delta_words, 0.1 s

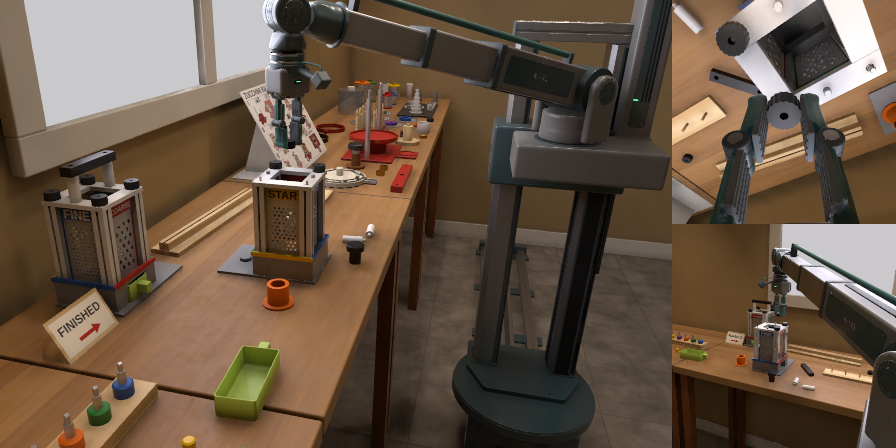R -87 244 1055, 0 100 0, -68 0 -73, 24. Base. Camera 508, 1 37 93, 100 -2 0

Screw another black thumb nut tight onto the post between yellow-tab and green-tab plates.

R left 37 down 14 near 50 tipnear 1 ccw 22 close 6
